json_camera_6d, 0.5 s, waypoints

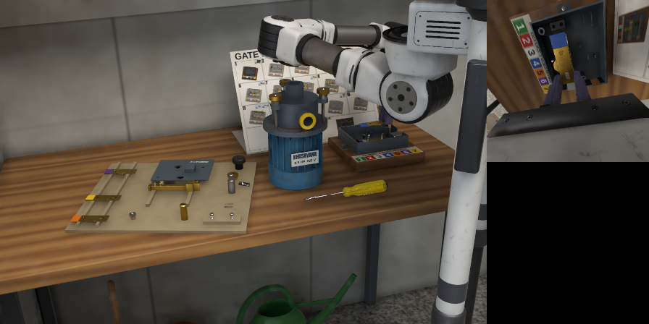R 388 -120 1573, -1 92 40, -25 -39 89, 23. Base. Camera 663, -5 -91 -41
{"arm": {"position": [0.388, -0.120, 1.573], "rotation": [-0.967, 0.091, -0.238, -0.254, -0.387, 0.886], "gripper": 0.023}, "base": [0.000, 0.000, 0.000]}

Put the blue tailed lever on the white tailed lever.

{"arm": {"position": [0.388, -0.112, 1.577], "rotation": [-0.967, 0.076, -0.244, -0.254, -0.385, 0.887], "gripper": 0.000}, "base": [0.000, 0.000, 0.000]}
